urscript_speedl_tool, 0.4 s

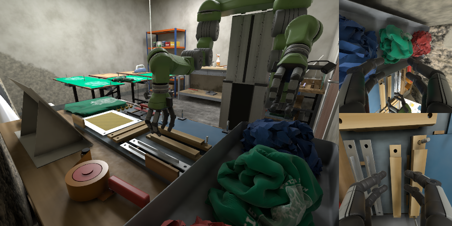R -35 277 588, -1 100 0, 67 1 75, 39, tips 18 -27 147, 18 28 146, -18 27 147, -18 -27 146. L 306 129 438, -42 76 -49, -50 -65 -58, 49, tips 18 33 146, 18 -32 146, -18 -32 146, -18 33 146. Base. Camera 356, 0 33 94, 100 1 0

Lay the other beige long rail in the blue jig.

speedl(in_tool([-0.002, 0.003, 0.031, 0.00, 0.00, 0.00]), a=5) # right
rq_move(177) # right
set_thumb([0.000, 0.000, 0.000]) # right
set_index([0.000, 0.000, 0.000]) # right
set_middle([0.000, 0.000, 0.000]) # right
set_ring([0.000, 0.000, 0.000]) # right
speedl(in_tool([0.000, 0.000, 0.001, 0.00, 0.00, 0.00]), a=5) # left
rq_move(155) # left
set_thumb([0.000, 0.000, 0.000]) # left
set_index([0.000, 0.000, 0.000]) # left
set_middle([0.000, 0.000, 0.000]) # left
set_ring([0.000, 0.000, 0.000]) # left
set_base([0.000, 0.000, 0.000])
